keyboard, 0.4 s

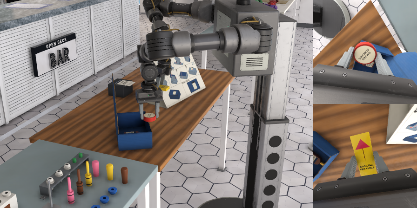R 9 747 2046, -19 98 9, 43 0 90, 44. L -37 746 1655, 0 100 0, -97 0 -24, 57. Base. Camera 924, 0 39 92, 100 1 0

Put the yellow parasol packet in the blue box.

R> a1 x2 L> d1 r1 x3 B -36 2 -5.3
